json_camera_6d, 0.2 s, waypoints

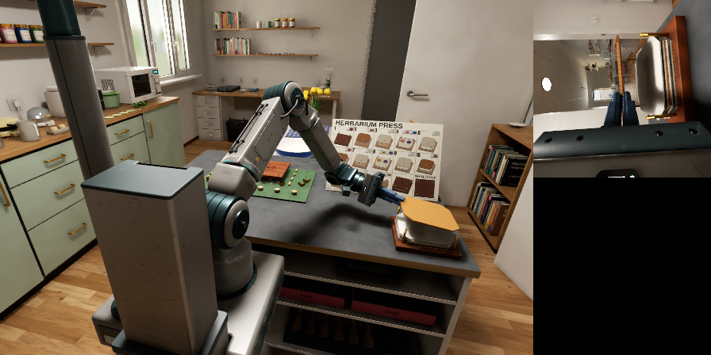R 416 72 928, 75 39 -53, -15 88 45, 3. Base. Camera 560, -1 -91 -42
{"arm": {"position": [0.416, 0.072, 0.928], "rotation": [-0.640, 0.259, -0.724, -0.148, 0.882, 0.447], "gripper": 0.003}, "base": [0.000, 0.000, 0.000]}

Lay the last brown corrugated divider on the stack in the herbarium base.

{"arm": {"position": [0.416, 0.091, 0.935], "rotation": [-0.640, 0.256, -0.725, -0.151, 0.882, 0.445], "gripper": 0.000}, "base": [0.000, 0.000, 0.000]}
